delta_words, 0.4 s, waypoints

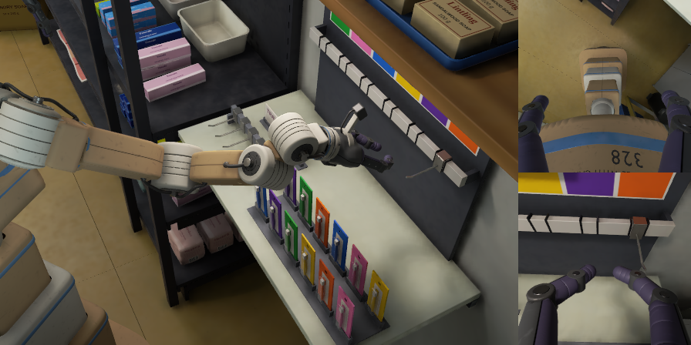R 239 832 830, 75 53 39, 46 0 -89, 19, tips 0 -18 146, 0 17 146. L -471 687 1048, 0 100 0, 89 0 -45, 126, tips 0 75 146, 0 -74 147. Base. Camera 1124, 1 73 68, 100 -1 0

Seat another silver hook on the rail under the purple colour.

R left 127 down 36 away 99 tipright 1 open 1t500500500i500500500 L right 0 tipaway 0 B500500500
